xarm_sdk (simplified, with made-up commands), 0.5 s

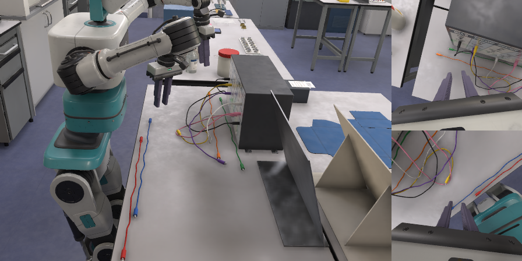R 266 59 992, -11 12 -99, -78 -63 1, 27. L 441 319 1072, 13 6 -99, 42 -91 0, 30. Base. Camera 323 -1235 1593, 6 87 -48, 100 -3 5
right.set_servo_cartesian([265.8, 59.2, 992.4, 179.6, 9.2, -50.9])
right.set_gripper_position(178)
left.set_servo_cartesian([440.6, 319.2, 1071.8, -179.9, -8.1, 25.0])
left.set_gripper_position(202)
base.move(0.0, 0.0, 0.0)

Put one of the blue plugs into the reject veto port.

right.set_servo_cartesian([226.9, 125.2, 944.2, 179.6, 13.5, -71.0])
left.set_servo_cartesian([440.7, 319.3, 1072.0, -179.9, -8.1, 25.0])
base.move(-0.1, 0.0, 0.0)
